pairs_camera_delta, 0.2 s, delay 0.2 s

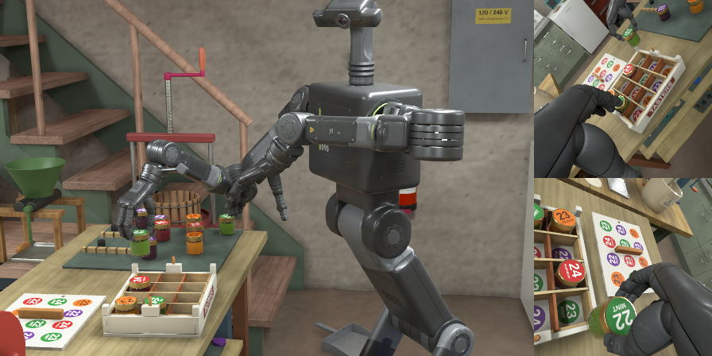R -335 144 1930, 2 97 24, -69 18 -70, 44, tips 15 16 124, 24 75 126, 6 75 125, -10 43 56, -22 41 51. L -14 75 1625, 2 97 23, 87 10 -48, 96, tips 15 12 123, 21 -106 124, 4 -106 125, -13 -107 122, -28 -104 102. Base. Camera 740, -2 -97 -23

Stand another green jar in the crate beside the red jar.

R: position x=+63 y=+22 z=-84 rotation rx=-0.4 ry=-5.7 rz=-1.4 grip=-14 thumb thumb_x=+2 thumb_y=+26 thumb_z=-5 index index_x=-1 index_y=-14 index_z=-3 middle middle_x=+0 middle_y=-14 middle_z=-3 ring ring_x=+0 ring_y=+0 ring_z=+0 little little_x=+1 little_y=-1 little_z=+1 | L: position x=+0 y=+0 z=-1
